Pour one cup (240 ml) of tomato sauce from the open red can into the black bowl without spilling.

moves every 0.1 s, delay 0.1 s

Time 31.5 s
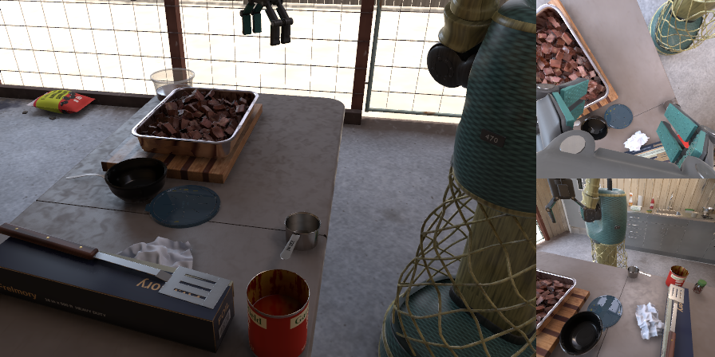C532 R495572519500600501556501417112e607473502

hold
R502501496501499500500
R504503490502498500500e503500497
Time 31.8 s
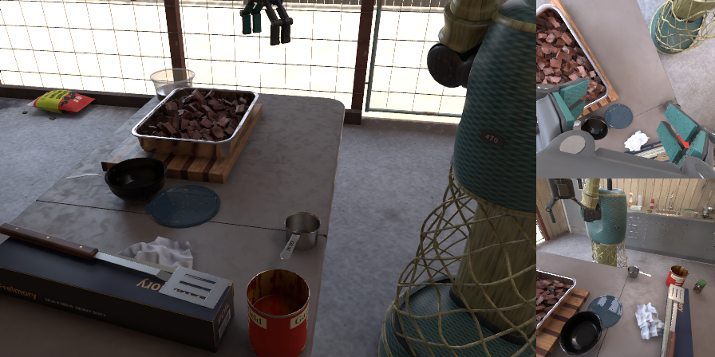C532 R495572519500600501556501417112e607473501

R506505482504496499500e505498502
R507507476505495499500e506499502
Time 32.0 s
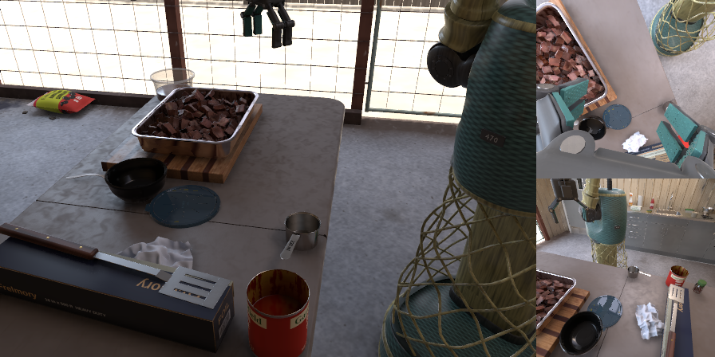C532 R497573515500600504558503419112e608473501

R509510467507493499500e507501498
R513513457509490499500e508501494
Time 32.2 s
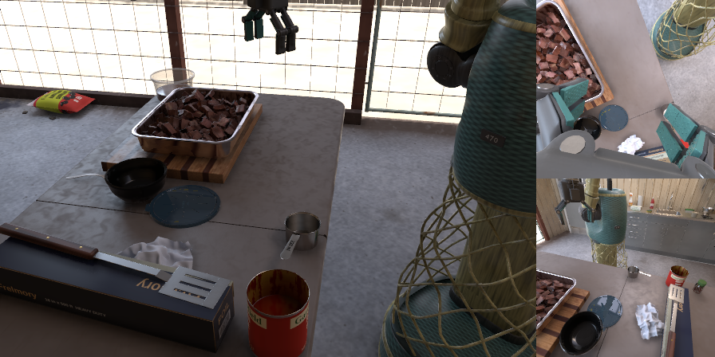C532 R498576508501600509562507422112e609473501

R516515449511487499500e505499498
R516516447511486499500e500500499
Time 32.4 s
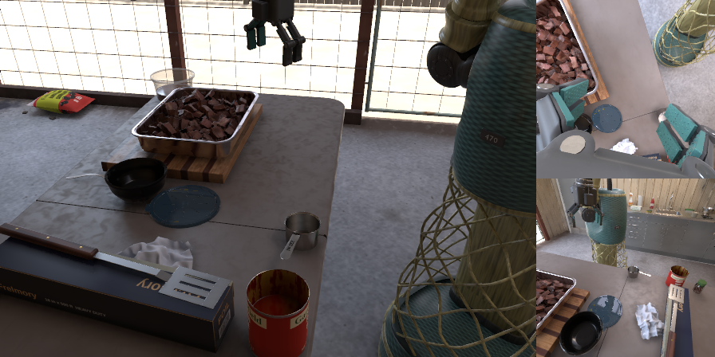C532 R502579497500598518570513429112e611474499

R515517447511486499500e493500503
R515518447511485499500e483500507
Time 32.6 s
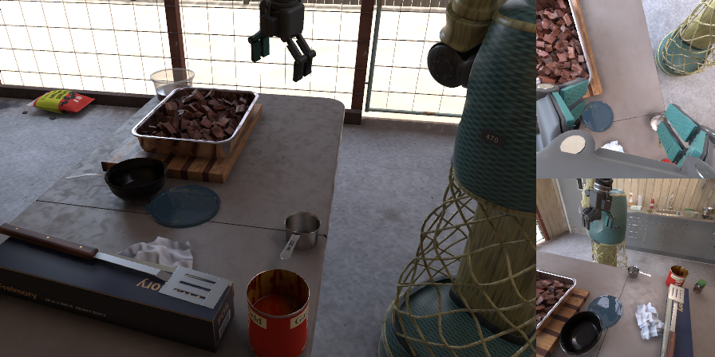C532 R505583485498596527577518439112e610474499

R515518445511484499500e475501508
R514518446511483499500e469504506
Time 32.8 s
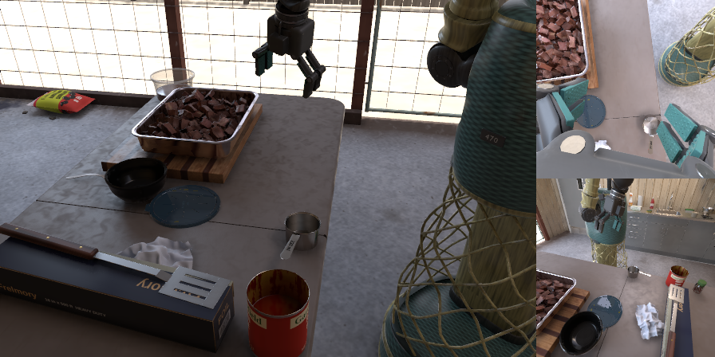C532 R508587473495593535584523451112e605474500

R514518445511482499500e469508496
R513518446511482500500e472512485
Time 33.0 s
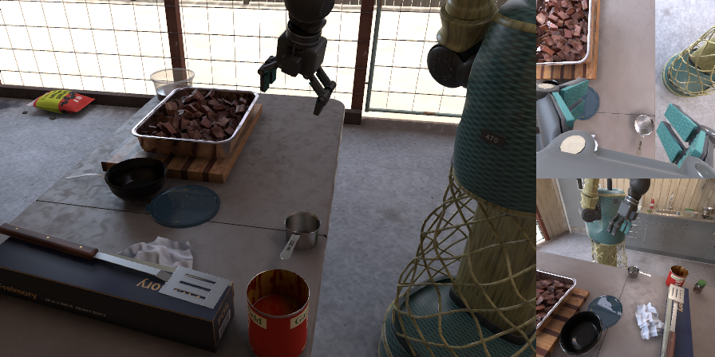C532 R511591461490590543590527465112e598476499

R513519446511481500500e472516480
R513519446512480499500e470520479
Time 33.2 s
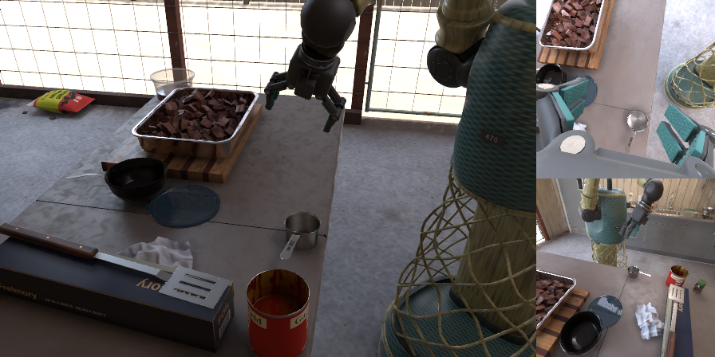C532 R514595449483586549594529481112e592479495

R511520447512478499500e468522478
R510521447511476500500e475524472
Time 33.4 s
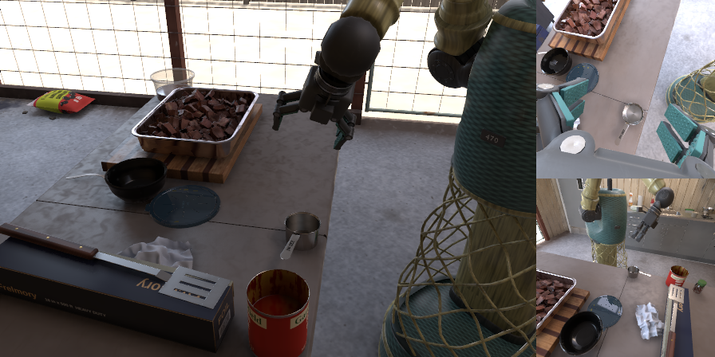C532 R517599437475581554596529500112e585485489

R510521446511475500500e479526470
R511521445512473500500e478529470
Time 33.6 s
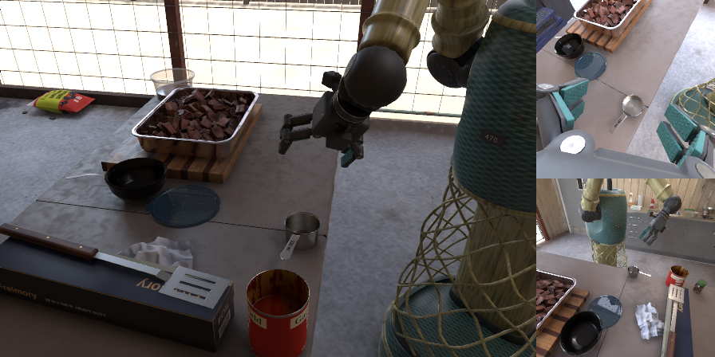C532 R519604425465576555594528521112e580490483

R508522447512470500500e482529470
R505523448512467500500e481530474
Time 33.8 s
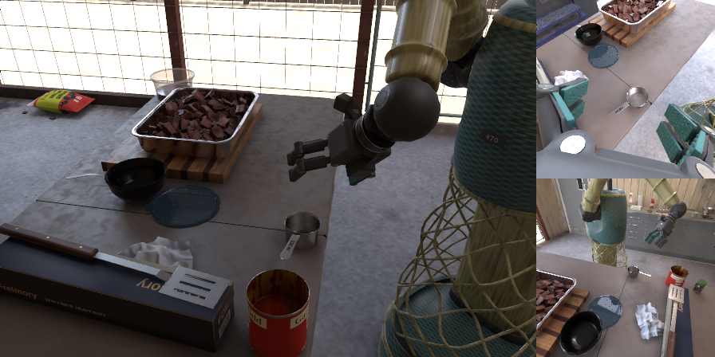C532 R521609412453571552586525544112e576497476

R504522451511466500500e486526478
R502522455511465500500e482524484
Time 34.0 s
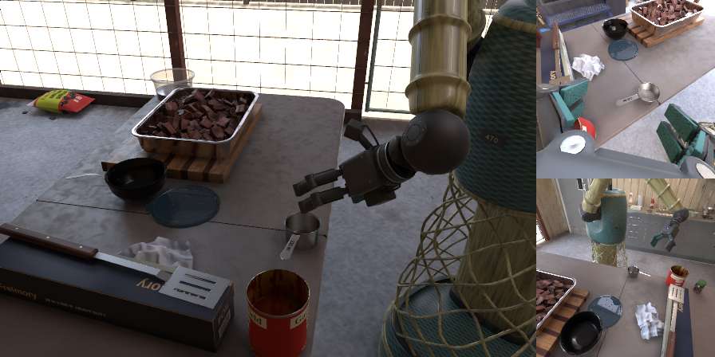C532 R522614401440567545572520567112e572503471

R500521460510465500500e484518490
R497520465508464499500e492510495
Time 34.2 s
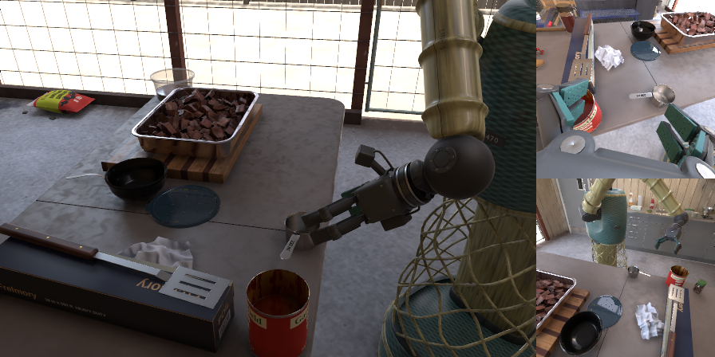C532 R522618391430564533552513584112e568508468

R496519471507463499500e495502501
R494517476507463499500e492498508
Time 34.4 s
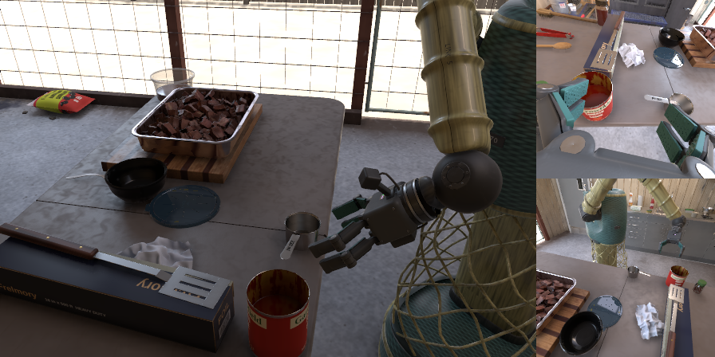C532 R521622384424563516527508596112e567509468

R492515483506466499500e488497513
R491513490504471498500
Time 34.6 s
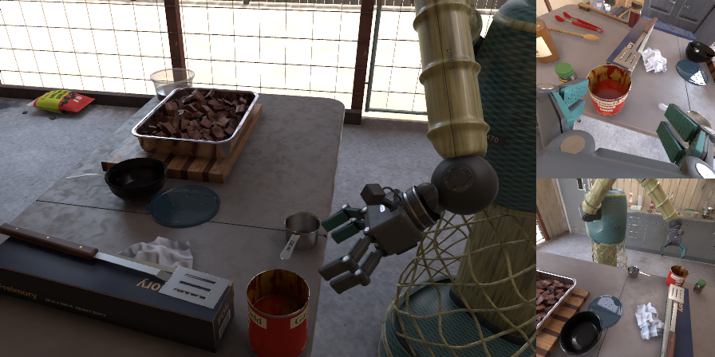C532 R520625381422563503507504600112e566509469

R493509495502478498500
R495505499501485499500
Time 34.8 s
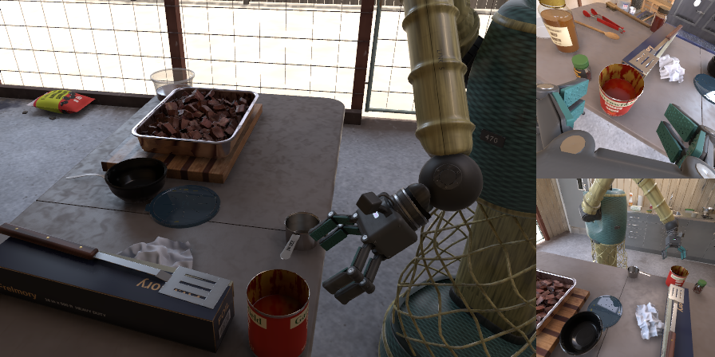C532 R518627378424564487484501599112e562508473

R496503501501492500500
R498502501
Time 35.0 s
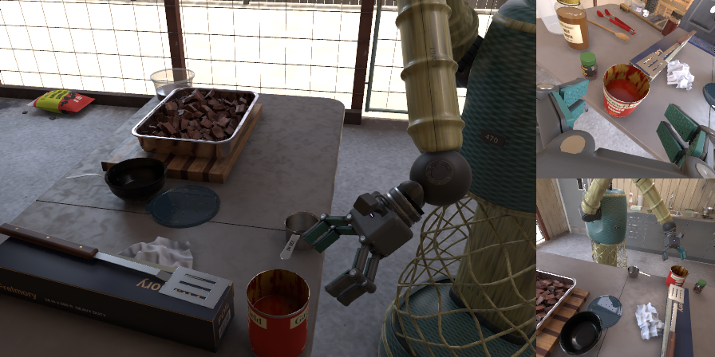C532 R518628378425564483477500597112e561507475

R499500500500499500500
hold
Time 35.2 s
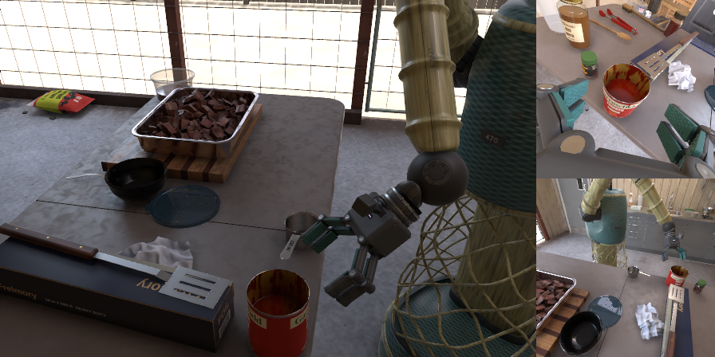C532 R517628378425564482477500597112e561507475

hold
hold
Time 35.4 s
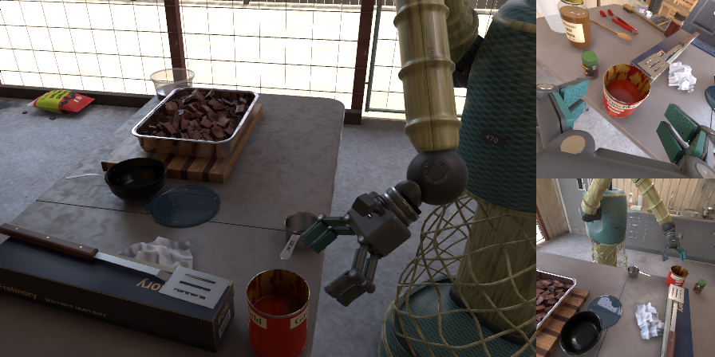C532 R517628378425564482476500597112e561507475

R496503499
R492507497
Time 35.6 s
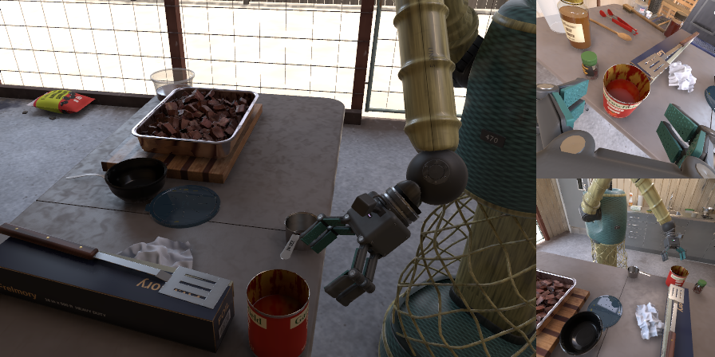C532 R517629378425564482477500597112e561507475

R486513495e489513495
R481517494e486517493
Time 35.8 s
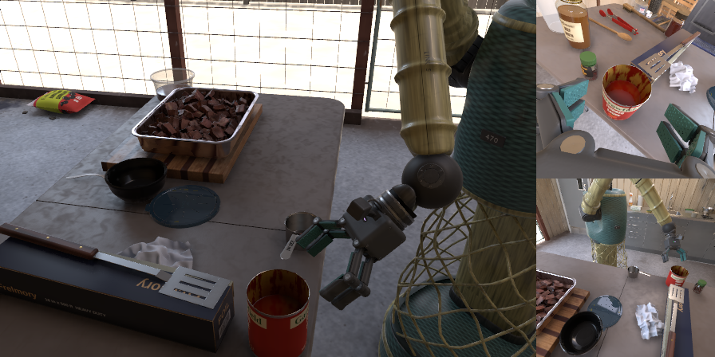C532 R514631377425564482477500597112e559510474

R479518494e488516493
R481517495500500500500e490515493
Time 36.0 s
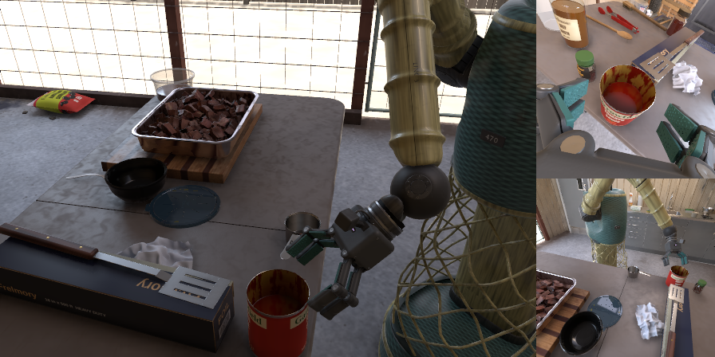C532 R509636375426564482477500597112e556514472

R483514496e491514495
R484514497e491513495
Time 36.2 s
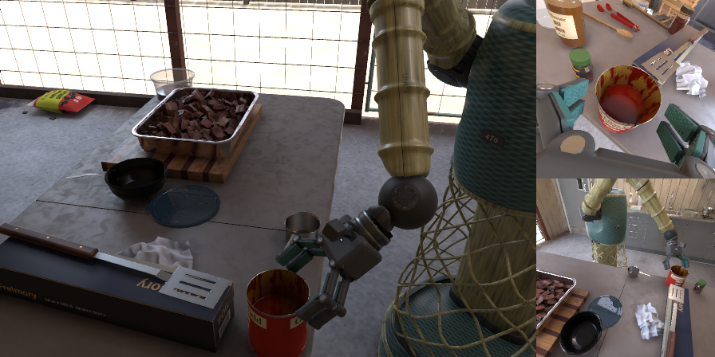C532 R505639374426564482477500597112e554517471

R485513496e492512496
R487512497e493512496
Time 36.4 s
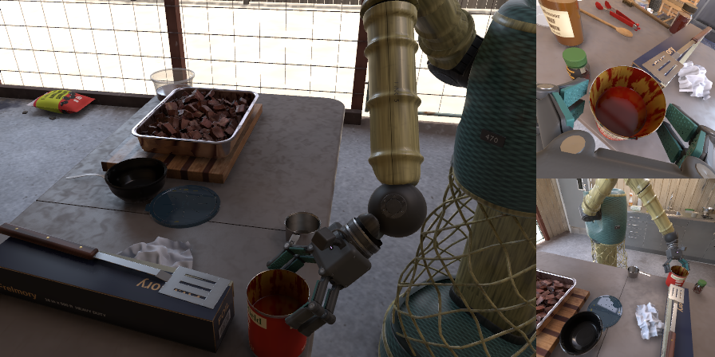C532 R501642374426565482477500597112e552520470

R489509497e494510497
R492507498
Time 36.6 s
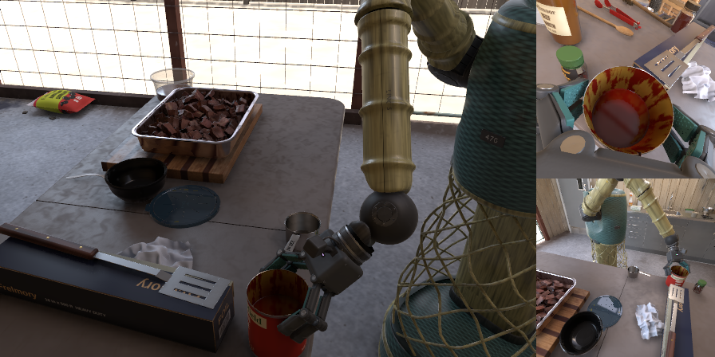C532 R499644373426564482477500597112e551523469

R496504499
R499500500
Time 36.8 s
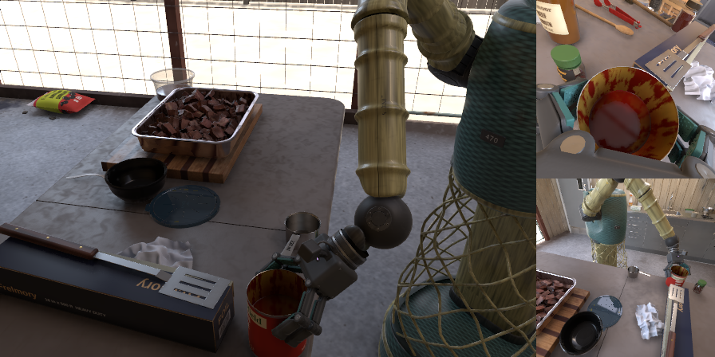C532 R498645373426564482477500597112e550524468

hold
R500499500500500500473
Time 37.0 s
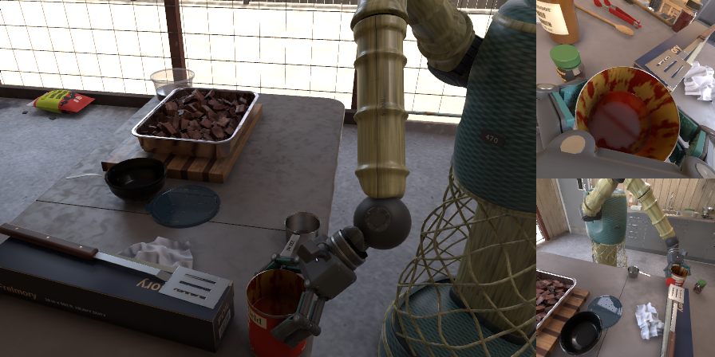C532 R498645373426564482477500597112e550523469

hold
hold
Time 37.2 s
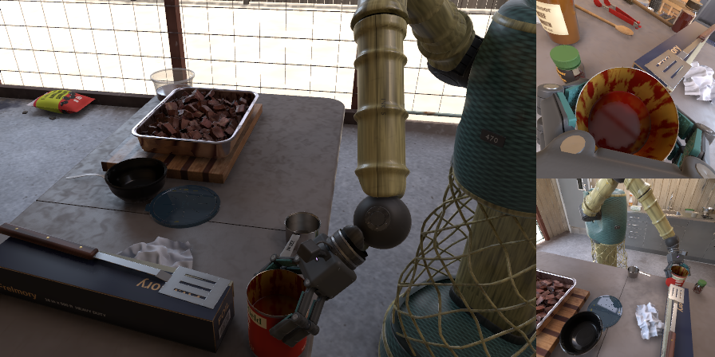C532 R498645373426564482477500597101e550523469

hold
hold
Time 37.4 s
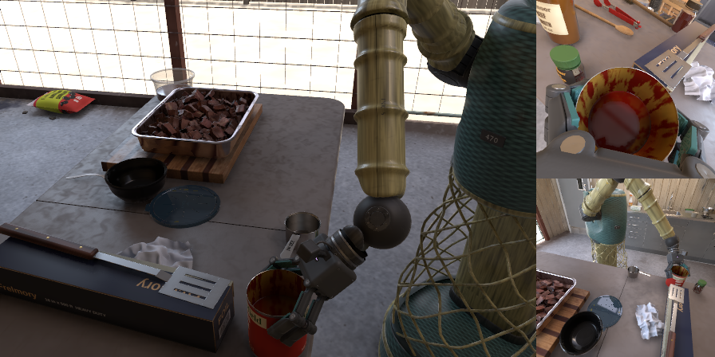C532 R498645373426564482477500597100e550523469

R500496500
R500491500
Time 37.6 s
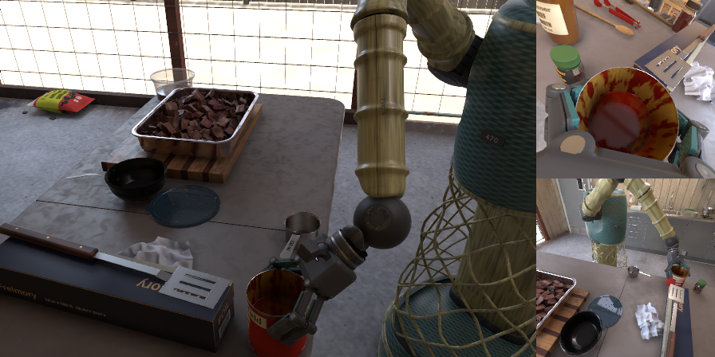C532 R498645373426564482477500597100e550523469

R501481500
R501472500e503485511
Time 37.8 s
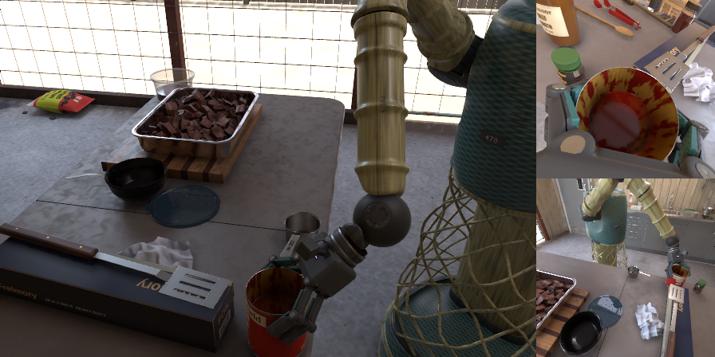C532 R498642373426564482477500597100e551521470

R501464500e503483514
R500462501e504481515
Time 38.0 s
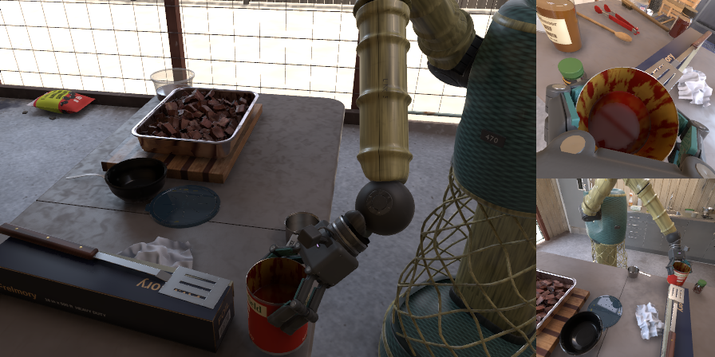C532 R498634373426564482477500597100e552517473

R501465500e505483513
R501470500e504486511
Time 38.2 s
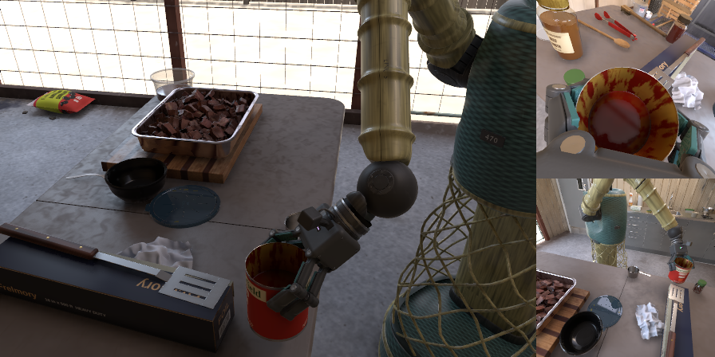C532 R498627373426565482477500597100e553513476

R501479500
R500487500
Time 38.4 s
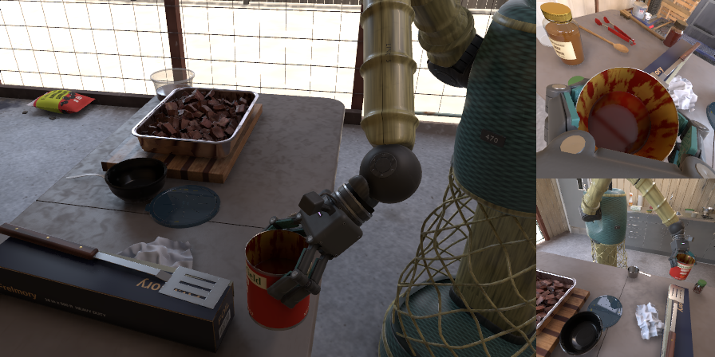C532 R498622373426565482477500597100e553511478

hold
hold
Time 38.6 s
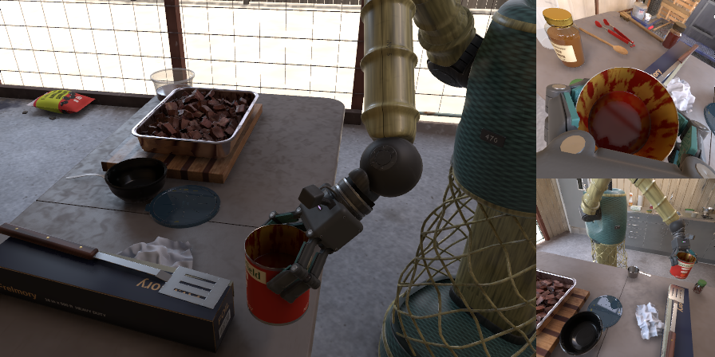C532 R498621373426564482477500597100e554510478

hold
R498498505
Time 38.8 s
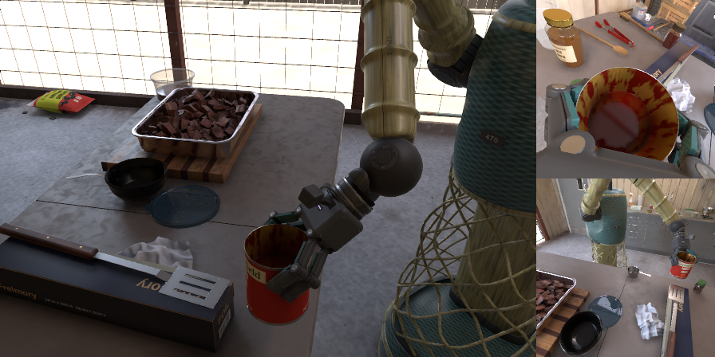C532 R498621373426564482477500597100e554511478

R494497512
R488496522e493493517
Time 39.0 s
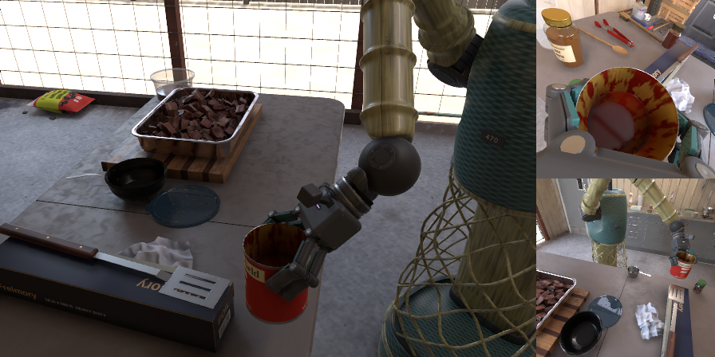C532 R497621374425564482477500597100e553510479

R482496532500501500500e489492523
R477495540500503500500e488490528
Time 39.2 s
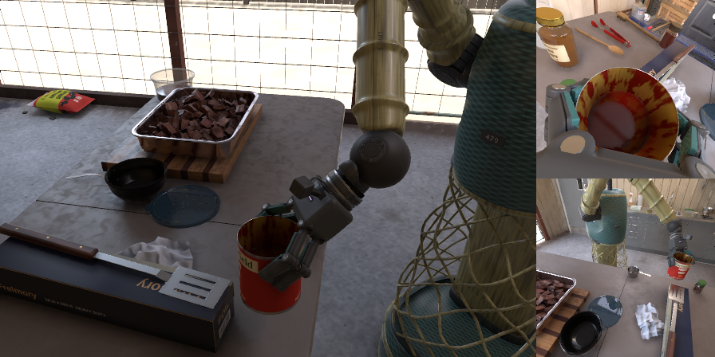C532 R492620382425564483477500597100e551508485

R474495544500503500500e488490530
R473497546500504500500e489491531
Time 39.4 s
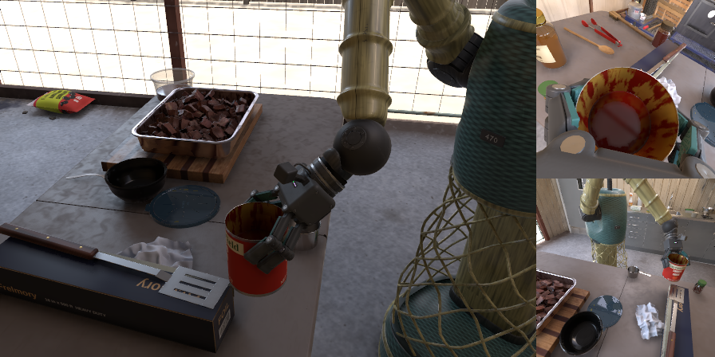C532 R486619391425564484479500598100e548505492

R472498546500505500500e489493530
R472498546500505500500e489494530
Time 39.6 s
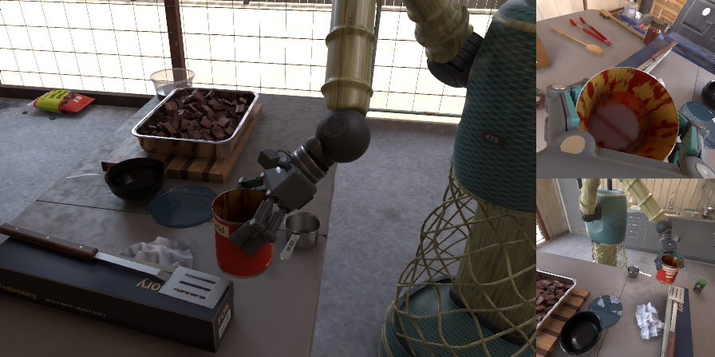C532 R480619402424564487483500599100e545504499

R473499546500505500500e490495529
R473499547500506500500e490496529
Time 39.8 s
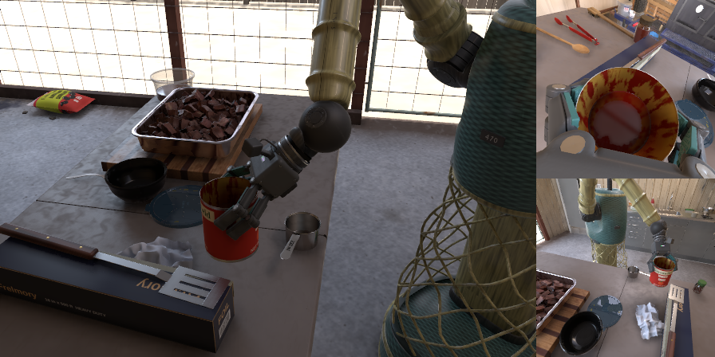C532 R473619412424564489486500599100e543503506

R472500546500506500500e490497528
R472501546500506499500e490499527
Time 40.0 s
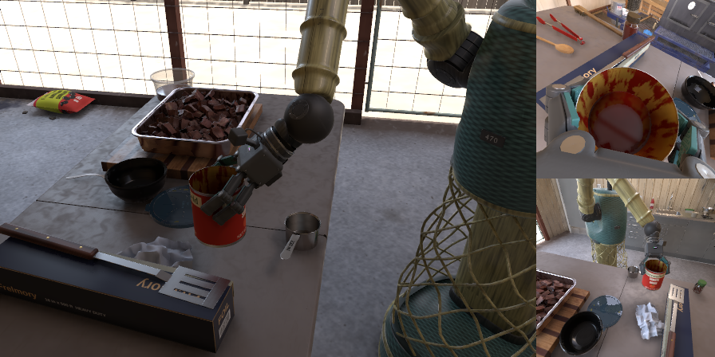C532 R467619422423564493491501600100e541502512

R472502546500506499500e490500527
R473502546500506498500e489501530
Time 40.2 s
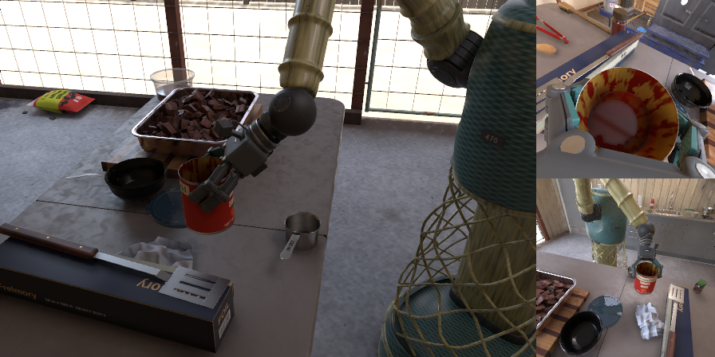C532 R460620433424565496495501600100e538502518

R474502546500506495500e487503534
R474502546499506492500e486505540
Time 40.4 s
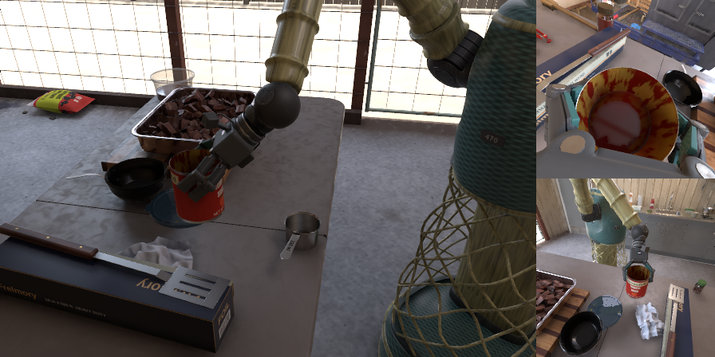C532 R454621443426567499500501600100e535503526

R473502546497506489500e485507545
R474503545496506486500e483512550
